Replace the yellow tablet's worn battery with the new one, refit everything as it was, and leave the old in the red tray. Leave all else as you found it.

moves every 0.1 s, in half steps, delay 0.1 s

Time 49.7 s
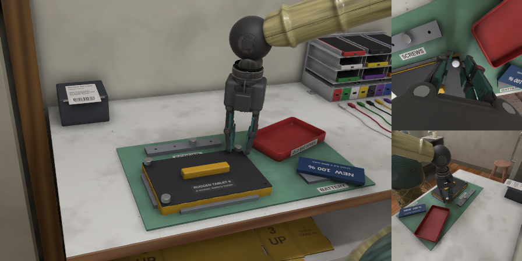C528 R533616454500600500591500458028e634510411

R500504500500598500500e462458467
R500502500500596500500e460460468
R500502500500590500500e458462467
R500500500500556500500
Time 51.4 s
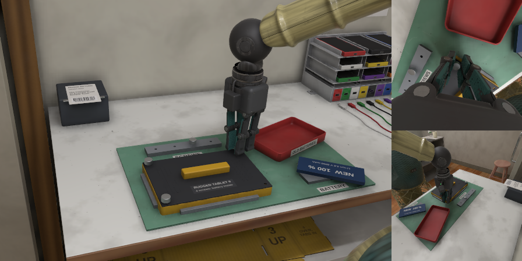C528 R533617454500600501577500436016e633509411

R502500494498388499500e541554536
R502498492498390499500
R502498492498390499500e534550530
R504498493498390499500e532552529
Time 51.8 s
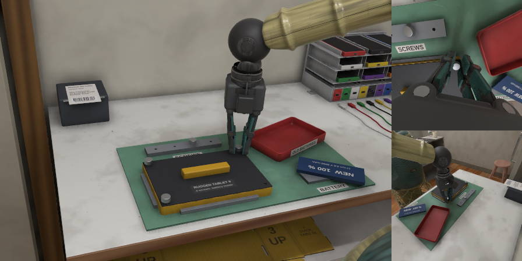C528 R532617455500600501599500515016e640520418

R506500494498390499500e527548526
R508500494498392499500e524546523
R508500494499394497500e521542519
R510500495499394497500e517540518
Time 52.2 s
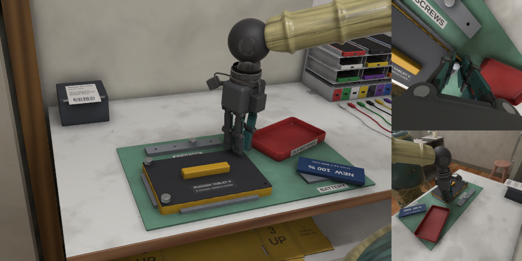C528 R532617454499600501556500583016e645530423

R511500497499394497500e517538518
R511500497499396496500e513536517
R513500500499396496500e512534514
R512500502501396498500e511532512
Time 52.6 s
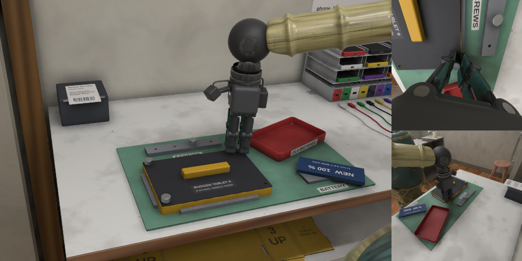C528 R532617453499600500480500598016e647538427

R511500504501396498500e511532512
R511500506501396496500e509530511
R511500506503396497500e510528509
R510500508503396499500e508526509
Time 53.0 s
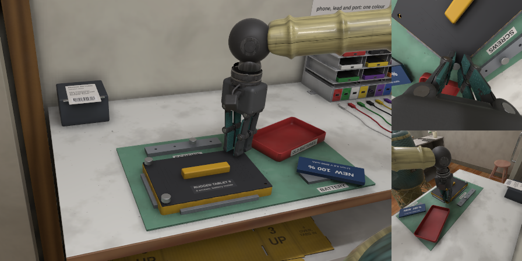C528 R532617453499600499416500554016e649545429

R508498509503396499500e508526509
R508498509504396499500e508526509
R506498508504396501500e508524507
R504498508502394501500e506524506
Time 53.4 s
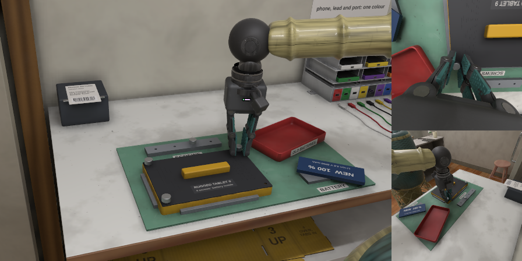C528 R533617453500600499403500478016e650550431

R504498508502394501500
R502498507502410501500e506520506
R500498506502450501500
R501498504502484501500
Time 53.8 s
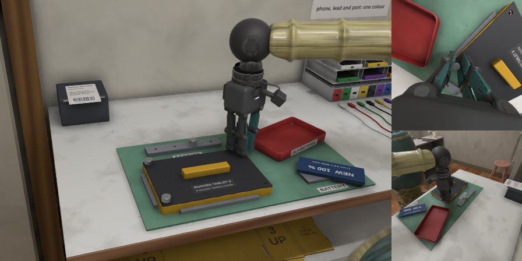C528 R533617453500600499440500420016e651554433

hold
hold
R499498504502500501510
R499498504502508501500
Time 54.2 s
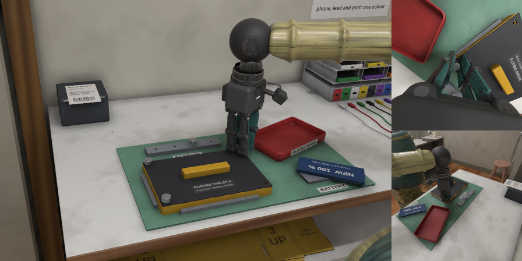C528 R533617453500600499442500418017e651554433

R499498504502546501500
R498500499500584500500e500484494
R499500497500600500500
R500500500500602500500e496478492
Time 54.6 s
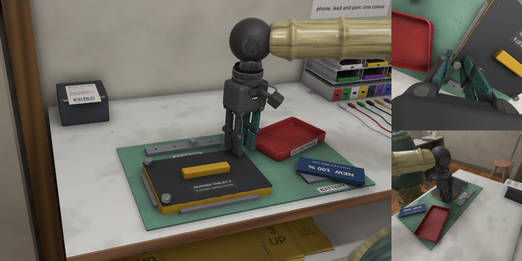C528 R533617454500600500409500459026e650551431

R500498500500604500500
R498500499500604500500e494474492
R498500499500602500500e494476492
R498500499500604500500e495474490
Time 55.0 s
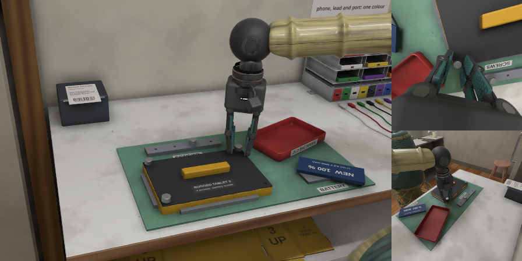C528 R533617454500600500407500536026e649545430

R499498497500604500500
R501498498501602498500e493470489
R500498500501604498500
R500500500500604500500e492470487
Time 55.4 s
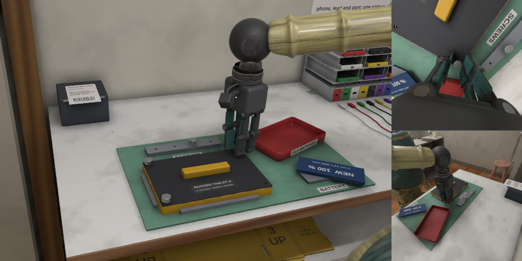C528 R533617454500600500461500592026e648538427

R498500499500602500500
R498500499500602500500e488468486
R498498499500604500500
R500498500500604500500e487464483
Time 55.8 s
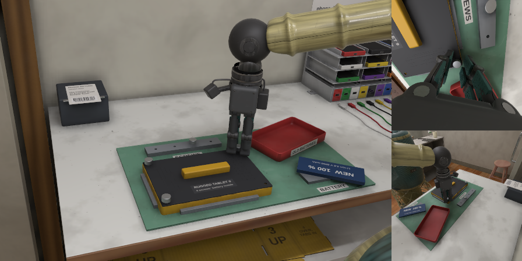C528 R533617454500600500539500592026e645530423

R498498499500604500500
R500500500500606500500e483462482
R498498499500608500500
R499500497500608500500e476458476
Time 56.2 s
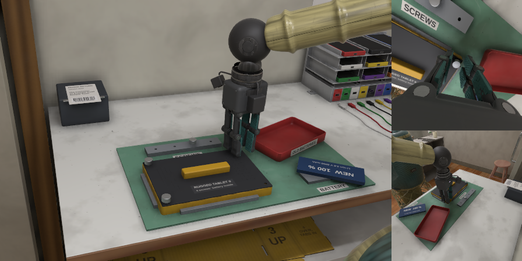C528 R533617454500600500594500535026e641521419

R499500497500608500500
R500500500500608500500e471456472
R500498500500608500500
R500498500500608500500e464452467
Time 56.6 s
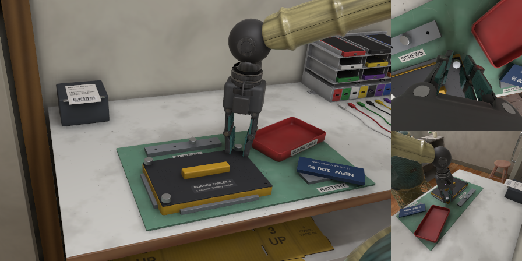C528 R533618454500600500589500454026e634511412

R498498499500596500481
R498500499500554500500
R500500500500502500500e502502501
R500500500500446500500e526530523
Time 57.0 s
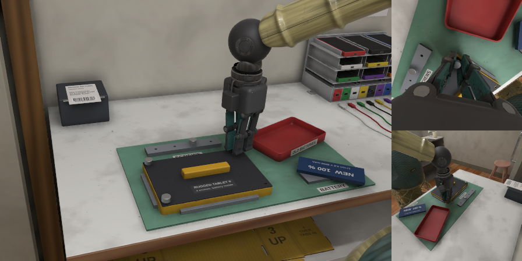C528 R532617454500600500563500422013e630506409

R500498500500406500500
R500498500500392500500e539552536
R500498500500390500500
R501500498500390500500e532552531
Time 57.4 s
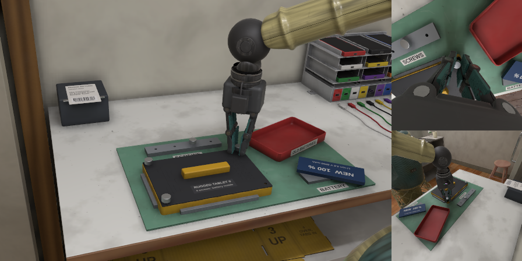C528 R532617454500600500599500488013e637516416

R499498497500392500500
R498498499499392502500e525548527
R498498499499392502500
R501498498498394499500e520544523
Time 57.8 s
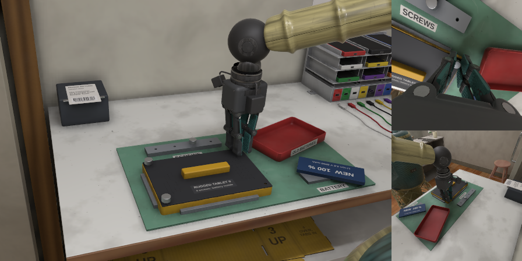C528 R532617454500600500575500566013e643526421

R501498498500394500500
R498498499500396500500e515540519
R498498499500396500500
R501500498500396500500e512536514
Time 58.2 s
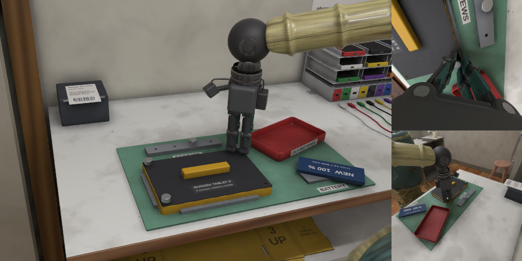C528 R532617454500600500505500600013e646534425

R501498498499396502500
R501498498499396502500e510534514
R498498499500398500500
R498498499500398500500e506532513
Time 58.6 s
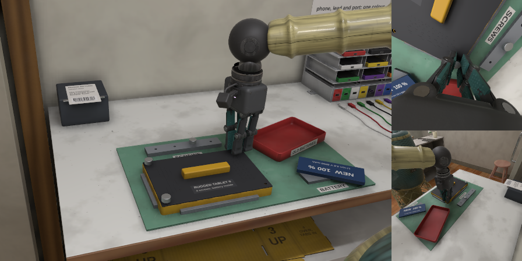C528 R532617454500600500432500573013e648541428

R499498497500396500500
R501498498500396500500e507530511
R499498497500396500500
R498498499500396500500e505528510
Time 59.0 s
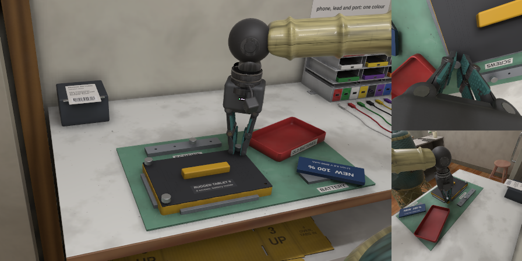C528 R533617454500600500400500503013e649548431

R498498499500396500500
R499498497500396500500e506526508
R499498497500396500500
R499498497500416500500e502522507
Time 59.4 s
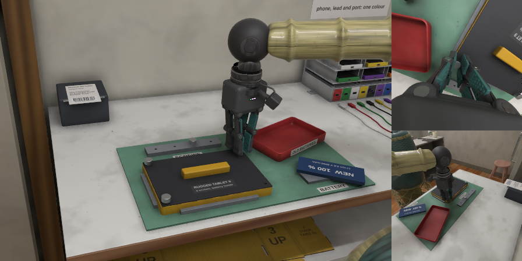C528 R532617454500600500428500430013e650553433

R498498499500458500500
hold
hold
R500498500499502502513
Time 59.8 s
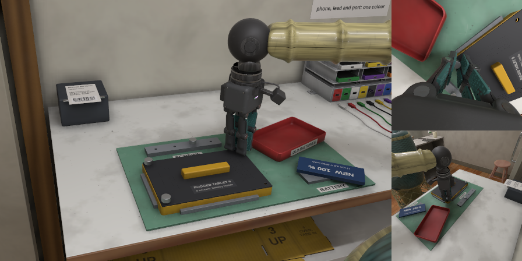C528 R532617454500600500443500418013e650555433

R501498498499508502500
R501500498500544500500
R498500499501584498500e496478494
R498498499500602500500
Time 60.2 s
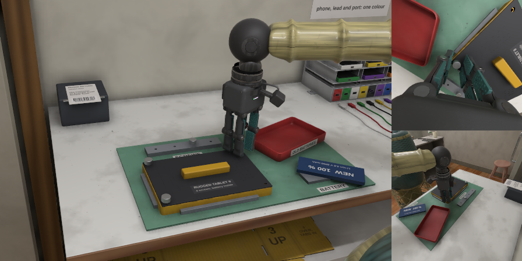C528 R532617454500600500419500442026e650553432

R500500500498604499500e496476492
R500498500500604500500
R498500499500602500500e494476492
R499498497500602500500
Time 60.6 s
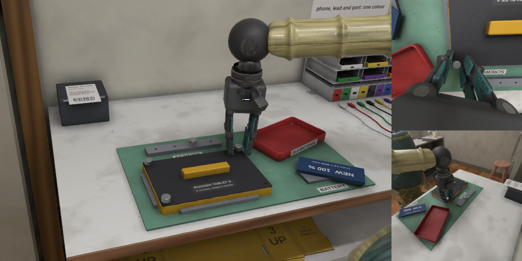C528 R532617454500600500402500517026e649547430

R500500500500604500500e497476491
R500498500500604500500
R500500500498604499500e493472489
R500498500500604500500
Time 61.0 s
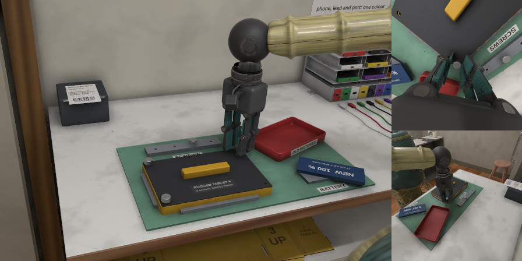C528 R532617454500600500444500583026e648541428

R500500500500602500500e491472489
R499498497500602500500
R500500500500604500500e488468486
R500498500500604500500
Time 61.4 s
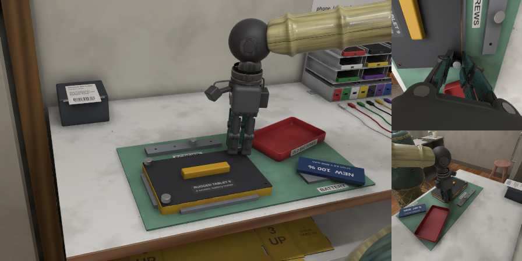C528 R532617454499600500520500598026e646533425

R500498500498604499500e486466485
R499500497498604499500
R500500500501606498500e481462481
R500498500501608498500
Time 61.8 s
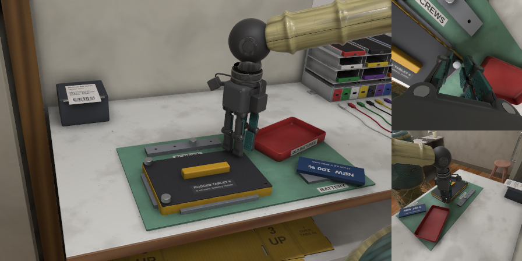C528 R532617454500600500584500554026e642525421

R500500500500608500500e478458476
R500498500500608500500
R500498500500608500500e473454472
R498498499500608500500
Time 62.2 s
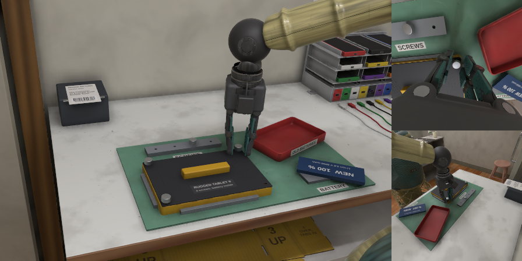C528 R532617454500600500596500473026e637515415

R501500498500608500500e466454468
R501500498500608500500
R500500500500608500500e455452462
R498498499501596498481e458460467
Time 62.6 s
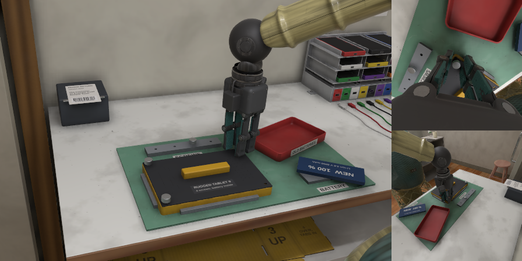C528 R532617454499600500545500411026e628504407

R500498500500554500500
R500498500500502500500
R500500500500446500500
R500500500500406500500e543544535
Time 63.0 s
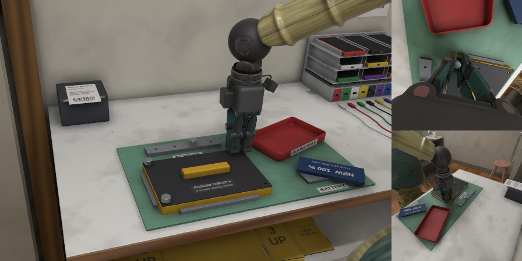C528 R532617453500600500540500408013e627503406

R500500500500392500500
R500500500500390500500e544554539
R500500500500390500500
R500500500499390502500e537552535
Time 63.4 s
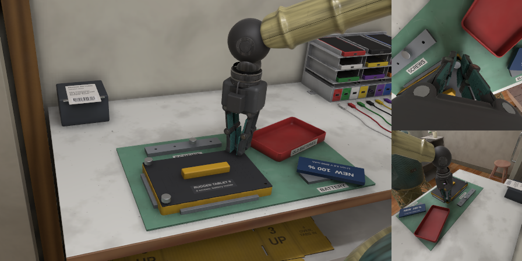C528 R532617454500600500595500467013e636514414

R500500500499390502500e533554534
R500500500500390500500e529550528
R498500499500394500500
R498500499500396500500e520544523
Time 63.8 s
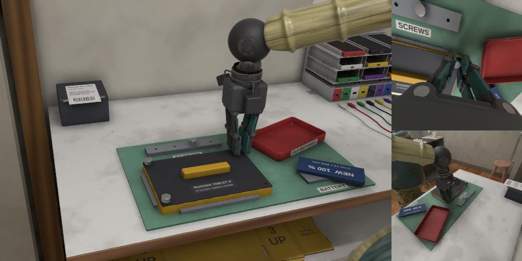C528 R532617454500600500588500548013e642524420

R498500499500396500500
R500498500500396500500e517540520
R500498500500396500500
R500498500499396502500e513538517
